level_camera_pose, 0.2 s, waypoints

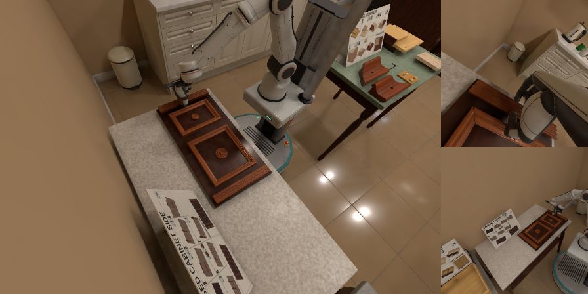R -155 835 780, 6 99 -12, -50 13 86, 18, tips 24 39 155, 24 91 156, 9 63 89, -14 61 79, -32 60 72. Base. Camera 873, 6 86 51, 100 -7 0
R461709445506599488450513586018t500500500i500500500m500500500r500500500l500500500 B500500500

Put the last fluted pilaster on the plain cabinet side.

R461709445506599489451513586002t501514495i502488495
